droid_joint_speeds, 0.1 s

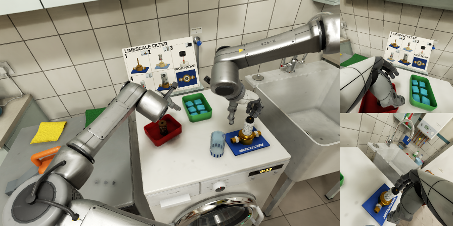R joints 126 13 -110 70 -67 96 -43, 559 84 168, -1 -1 -100, 35 -94 0, 75, tips 11 6 134, 25 97 136, 7 97 135, -12 97 131. L joints 57 87 -48 106 -113 46 -85, 671 331 184, 40 -56 -73, -82 -58 0, 60, tips 12 -13 134, 25 -89 136, 7 -89 135, -11 -89 132. Torso joints 639. Base. Camera 69 350 663, 75 -1 -66, -10 -99 -10

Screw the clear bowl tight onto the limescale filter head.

[0.09, -0.05, 0.34, 0.33, -0.60, -0.51, -0.85, 0.28, 0.000, 0.000, 0.000, 0.000, 0.000, 0.000, 0.000, 0.000, 0.000, 0.000, 0.000, 0.000, 0.00, 0.00, 0.00, 0.00, 0.00, 0.00, 0.00, 0.43, 0.000, 0.000, 0.000, 0.000, 0.000, 0.000, 0.000, 0.000, 0.000, 0.000, 0.000, 0.000, -0.002, 0.000, 0.000, 0.00]
